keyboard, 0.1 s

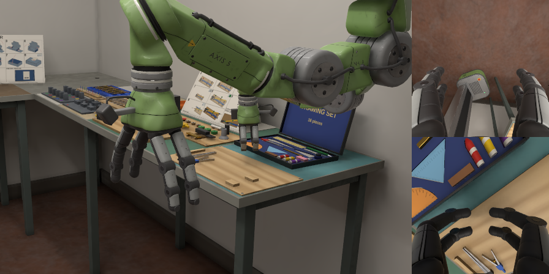R 149 461 1547, 7 100 5, -1 5 -100, 28, tips 19 -22 131, 18 22 130, -18 22 130, -18 -22 131. L -75 278 727, 0 100 0, -68 0 73, 126, tips 18 74 147, 18 -74 147, -18 -74 147, -18 74 147. Base. Camera 495, 1 26 96, 100 -3 0

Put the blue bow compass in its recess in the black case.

R> a24 s6 k1 q6 j1 x1
